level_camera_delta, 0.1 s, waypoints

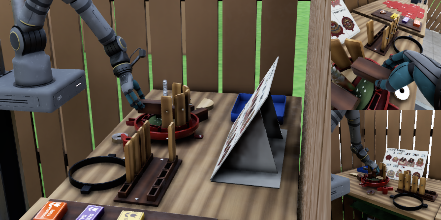R -99 538 1529, 54 84 5, -24 21 -95, 26, tips 13 20 104, 21 58 105, 6 59 105. Base. Camera 670, -1 35 94, 100 4 0

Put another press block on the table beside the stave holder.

R452510452501494497486t505537482i497479492m498479491 B500500500
